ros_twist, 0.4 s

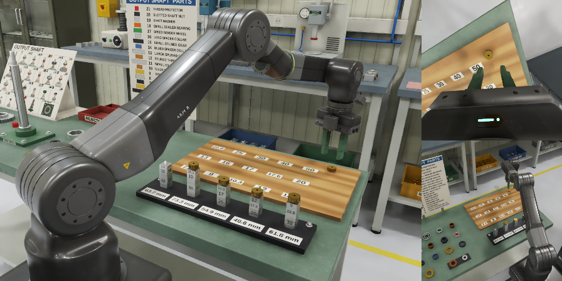R 730 -280 69, -1 1 -100, -36 -93 0, 38. Base. Camera -263 -441 468, 81 45 -37, 50 -87 2

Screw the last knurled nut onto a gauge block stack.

twist: {linear: {x: 0.044, y: -0.004, z: -0.044}, angular: {x: -0.01, y: -0.02, z: 0.48}}
gripper: {position: 0.038}
cmd_vel: {linear: {x: 0.000, y: 0.000}, angular: {z: 0.000}}
